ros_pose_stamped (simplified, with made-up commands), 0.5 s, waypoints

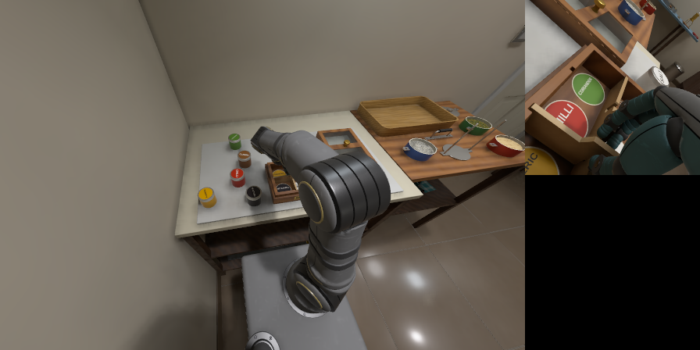R 411 -40 74, 7 -3 -100, -11 -99 2, 16, tips 13 25 104, 21 54 105, 6 53 105. Base. Camera 14 146 587, 62 -11 -78, -18 -98 0
pose: {position: {x: 0.4114, y: -0.0401, z: 0.0744}, orientation: {x: 0.998, y: -0.053, z: 0.034, w: 0.012}}
gripper: {position: 0.0158}
thumb: {thumb_x: 0.0125, thumb_y: 0.0252, thumb_z: 0.1040}
index: {index_x: 0.0209, index_y: 0.0545, index_z: 0.1053}
middle: {middle_x: 0.0056, middle_y: 0.0527, middle_z: 0.1053}
base: {forward: 0.0000, left: 0.0000, turn_left: 0.000}

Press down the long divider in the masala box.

pose: {position: {x: 0.4109, y: -0.0348, z: 0.0941}, orientation: {x: 0.999, y: -0.035, z: 0.021, w: 0.009}}
gripper: {position: 0.0174}
thumb: {thumb_x: 0.0122, thumb_y: 0.0249, thumb_z: 0.1050}
index: {index_x: 0.0208, index_y: 0.0554, index_z: 0.1055}
middle: {middle_x: 0.0057, middle_y: 0.0541, middle_z: 0.1056}
base: {forward: 0.0002, left: 0.0004, turn_left: -0.001}
